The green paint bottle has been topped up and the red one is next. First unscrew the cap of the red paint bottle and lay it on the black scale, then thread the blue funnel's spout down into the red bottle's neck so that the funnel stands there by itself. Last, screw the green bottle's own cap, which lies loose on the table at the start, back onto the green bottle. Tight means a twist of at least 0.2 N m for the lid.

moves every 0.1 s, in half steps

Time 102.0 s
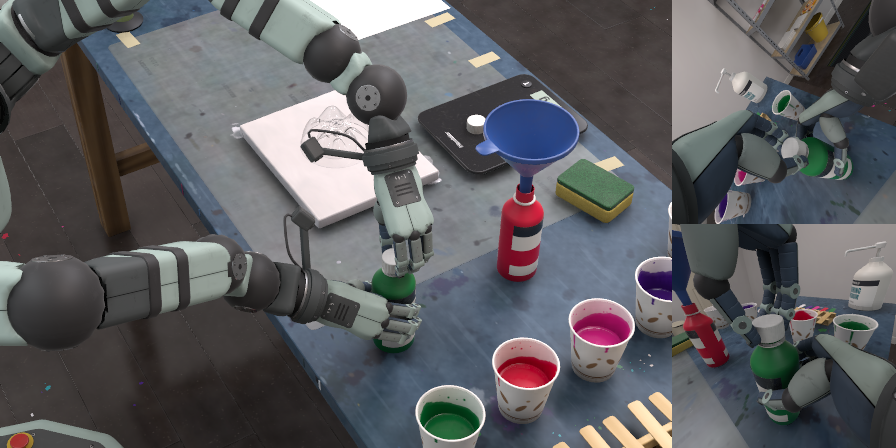C543 R509759485554559560575500433045t513508605i517564605m503566604r489565602e423694428 L510741487500600500469500595018t519480604i516446606m503453604r490456602e443666545

L494502498502546500500
L494502500502544500500t492469487i500527488
L492500500500534500500
L492500500500522500500
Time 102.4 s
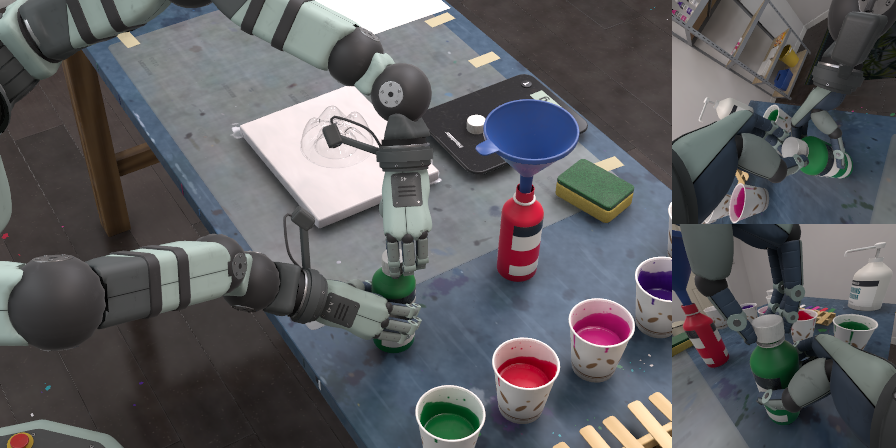C543 R509759485554559560574500433045t514508605i517564605m503566604r490565602e423694428 L510741487500600500496500600017t519480604i517446606m503454604r490456602e446672543

R496500498500500500500 L494500500500498500500t490469487m501506497
hold
hold
R496500498 Lt489469487
hold
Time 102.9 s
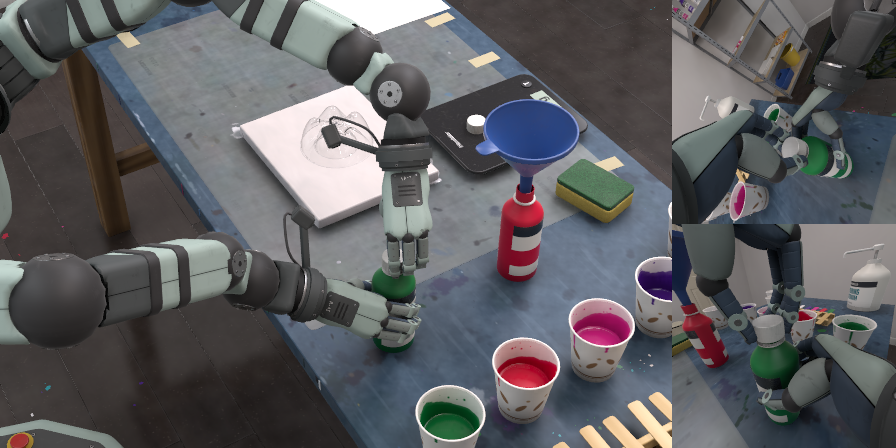C543 R509759485555559559574499433045t514508605i517564605m503566604r489565602e423694428 L510741487500600500493500600018t518480604i518446606m504453605r490457602e446672543

Lt492473490i499524490m500506497
Rt499541487i500478494m501488498 Lt495488497i500510497m500503499
Lt501500500i501500500m501500500
Lt501501500i501499500m501499500r500499500
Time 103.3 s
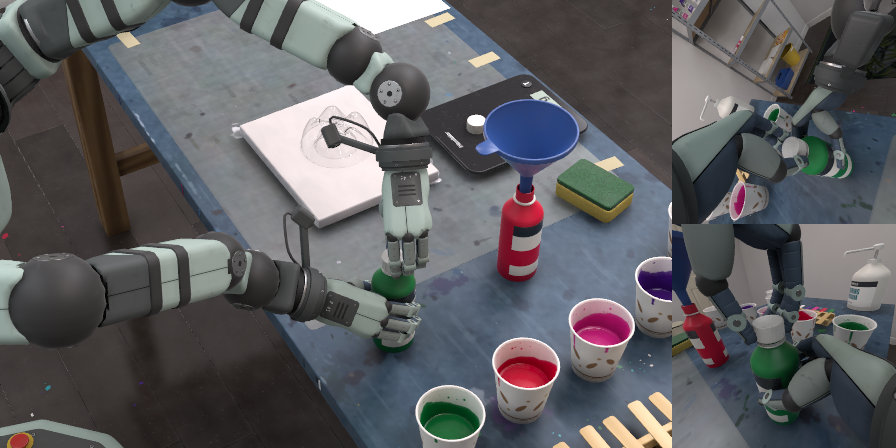C543 R509759485555559560574499433045t513508605i518564605m503566605r489565602e423694428 L510741487500600500493500600020t519481604i517444607m504452605r490456602e446672543

Li501500500r500498500
Lt499501500i501500500m500499500
Lt499502500i501499500m500497500r500497500
Lt497505500i500494499m500491500r500493500
Lt496506500i500491498m499485500r500490500
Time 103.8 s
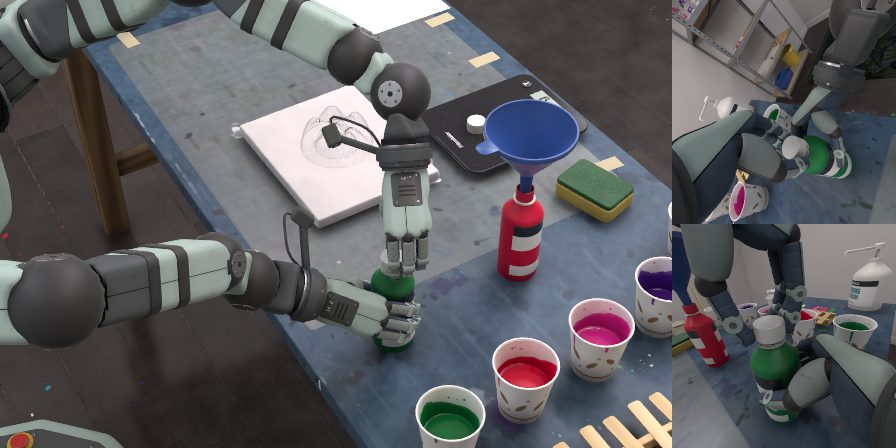C543 R509759485554559560574500433045t512508605i518564605m503566605r490566603e423694428 L510741487500600500493500600026t519484604i518442606m504449605r490453602e446672543

Lt495508500i500489499m499483500r500483500
Lr500486500
Lt497503500i500497500m500494500r500490500
Lt498499500r500493500
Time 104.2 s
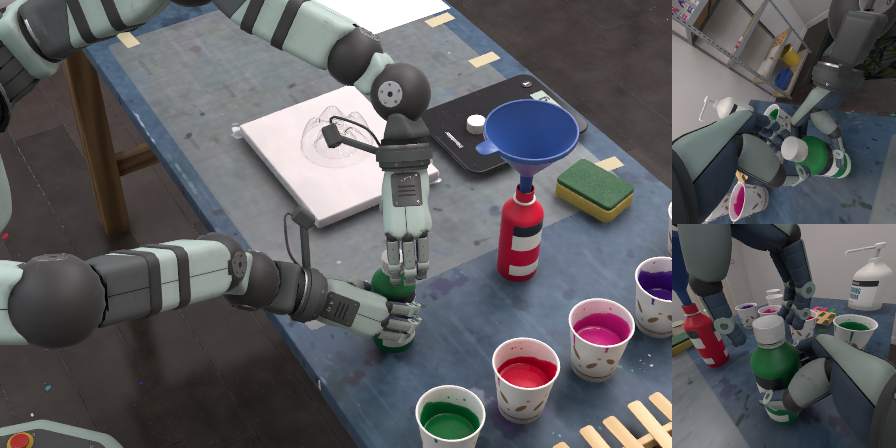C543 R509759485554559560575500433045t512508605i518564605m503566605r490566603e423694428 L510741487500600500493500600046t514491604i518432605m503432605r490436602e446672543

hold
hold
L494486498
L494468498
